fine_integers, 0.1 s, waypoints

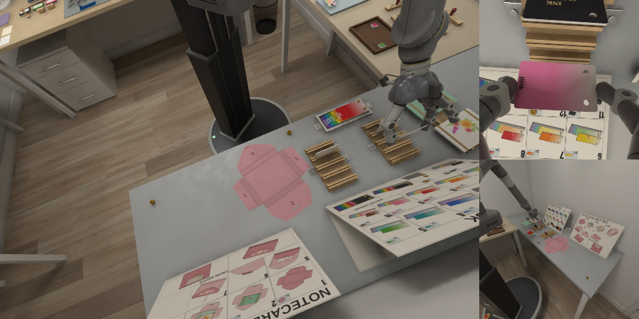R 703 -60 900, 46 -30 -84, 55 83 0, 87, tips 0 -59 176, 30 112 167, 0 52 178, -30 111 167. Base. Camera 562 -574 1516, -35 26 -90, 81 57 -16
70290,-5961,90013,7456,24671,-2241,8692,0,-5860,17582,3034,11160,16692,0,5162,17785,-3034,11067,16740,0,0,0

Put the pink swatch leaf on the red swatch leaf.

69521,-5676,90752,7794,25519,-2017,7284,0,-5508,17567,3034,10879,16871,0,4610,17725,-3034,10845,16870,67,-1,-10
